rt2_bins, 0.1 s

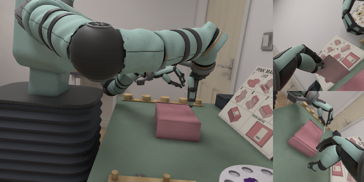R 495 -189 966, 0 2 -100, 23 97 2, 45, tips 13 10 104, 18 68 105, 4 68 105. L 497 -18 985, 77 -3 -64, -64 3 -77, 0, tips 13 -35 104, 17 -43 105, 4 -44 105. Base. Camera 324 -799 1117, 0 98 -21, 100 1 8

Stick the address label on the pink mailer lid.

0 128 128 128 128 128 128 112 128 128 128 128 128 128 128 128 128 128 127 127 128 128 128 255 128 128 128 128 128 128 128 128 128 128 128 128
